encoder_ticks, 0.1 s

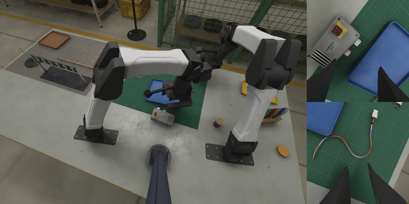R joints 6 33 76 65 66 70, 466 -146 85, 4 42 -91, 88 42 23, 34. L joints 63 29 77 77 95 -10, 236 4 85, 6 9 -99, 96 28 8, 75. Camera -93 10 627, 50 7 -86, 14 -99 0
2121,2427,2915,2788,2797,2841,34,2765,2375,2926,2924,3130,1932,75

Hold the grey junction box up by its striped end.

2149,2454,2902,2767,2779,2943,34,2825,2398,2919,2928,3137,1903,75
